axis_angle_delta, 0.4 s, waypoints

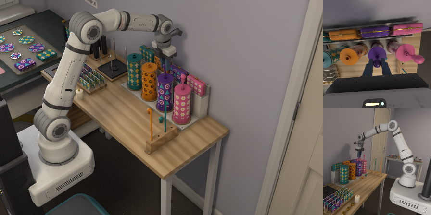R 635 -26 259, 10 0 -100, 0 -100 0, 22. Base. Camera -421 -1155 1359, 51 56 -66, 74 -67 0

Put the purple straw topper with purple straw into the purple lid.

position: 0.0 0.0 -0.4; rotation: -0.75 0.66 0.01 0.5; gripper: 3.6
